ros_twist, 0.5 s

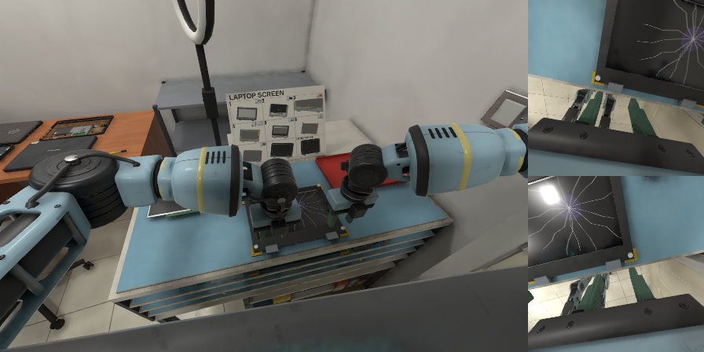R 379 -269 102, 0 -1 -100, 8 -100 1, 46. L 361 -72 100, 1 1 -100, 8 -100 -1, 46. Base. Head -8 45. Camera 102 -11 589, 70 -10 -71, -14 -99 0

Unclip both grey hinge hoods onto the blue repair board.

right_twist: {linear: {x: -0.001, y: 0.006, z: -0.066}, angular: {x: 0.00, y: 0.00, z: 0.00}}
right_gripper: {position: 0.046}
left_twist: {linear: {x: 0.000, y: 0.002, z: -0.064}, angular: {x: 0.00, y: 0.02, z: 0.02}}
left_gripper: {position: 0.046}
cmd_vel: {linear: {x: 0.000, y: 0.000}, angular: {z: 0.000}}
head: {pan: 0.00, tilt: 0.00}
